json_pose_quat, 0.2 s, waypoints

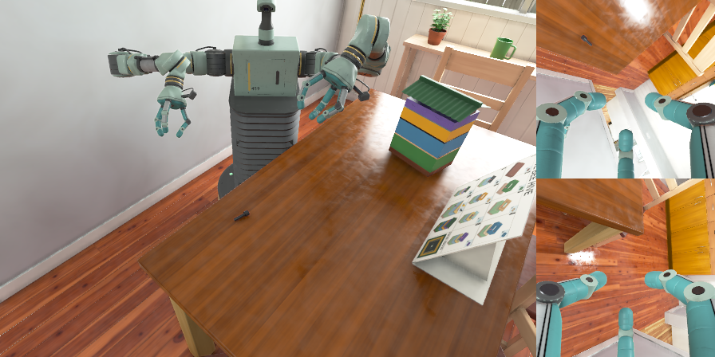R 504 -327 202, 76 -7 -65, 28 -87 41, 50, tips 0 -33 146, 28 17 146, -28 17 146. L 672 109 381, 41 -58 -70, 84 54 5, 51, tips 0 33 147, 29 -17 146, -29 -16 147. Base. Camera 1390 -30 807, -74 3 -68, 2 100 3
{"right": {"position": [0.504, -0.327, 0.202], "rotation": [0.136, 0.880, 0.218, 0.398], "gripper": 0.050, "thumb": [0.000, -0.033, 0.146], "index": [0.028, 0.017, 0.146], "middle": [-0.028, 0.017, 0.146]}, "left": {"position": [0.672, 0.109, 0.381], "rotation": [0.350, 0.449, 0.805, -0.167], "gripper": 0.051, "thumb": [0.000, 0.033, 0.147], "index": [0.029, -0.017, 0.146], "middle": [-0.029, -0.016, 0.147]}, "base": [0.000, 0.000, 0.000]}

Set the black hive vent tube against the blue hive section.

{"right": {"position": [0.504, -0.326, 0.202], "rotation": [0.133, 0.880, 0.216, 0.401], "thumb": [0.000, -0.033, 0.147], "index": [0.029, 0.017, 0.147], "middle": [-0.029, 0.017, 0.147]}, "left": {"position": [0.672, 0.109, 0.382], "rotation": [0.352, 0.447, 0.805, -0.167], "middle": [-0.030, -0.017, 0.147]}, "base": [0.008, -0.014, -0.092]}
